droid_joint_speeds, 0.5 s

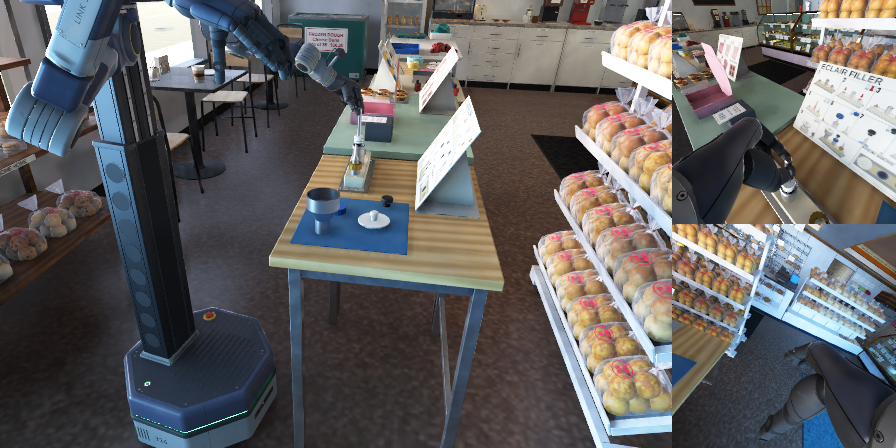R joints 66 77 -33 94 76 -97 12, 492 -359 1323, 17 21 -96, 98 8 19, 96, tips 15 -12 123, 21 106 124, 4 106 125, -13 107 122, -28 104 102. L joints 107 71 -106 117 22 -59 114, 421 462 1055, 53 -15 -83, -28 -96 -1, 2, tips 15 -34 125, 16 -56 126, 6 -45 64, -10 -42 57, -22 -41 52. Torso joints 709. Base. Camera 849 -998 1460, -28 83 -48, 94 34 2

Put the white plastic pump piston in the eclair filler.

[0.00, 0.00, 0.00, 0.00, 0.00, 0.00, 0.00, 0.00, 0.000, 0.000, 0.000, 0.000, 0.000, 0.000, 0.000, 0.000, 0.000, 0.000, 0.000, 0.000, 0.000, 0.000, 0.000, 0.00, -0.13, -0.20, -0.14, -0.26, 0.13, 0.11, 1.00, 0.000, 0.000, 0.000, 0.000, 0.000, 0.000, 0.000, 0.000, 0.000, 0.000, 0.000, 0.000, 0.000, 0.000, 0.000, 0.001, 0.000, 0.000, 0.000]
